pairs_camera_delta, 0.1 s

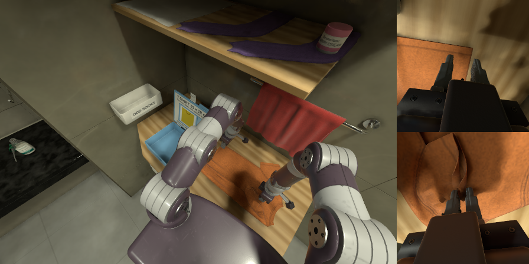R 323 327 807, 0 62 78, 67 -58 46, 14. L 162 73 978, -9 53 84, 65 -61 45, 35. Base. Head 35 52. Camera 1709, 0 -61 -79

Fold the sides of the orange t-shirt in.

R: position x=-2 y=+2 z=-1 rotation rx=+0.1 ry=+0.0 rz=+0.0 grip=-6 | L: position x=+0 y=+0 z=+0 | base forward=+0 left=+0 turn_left=+0.0
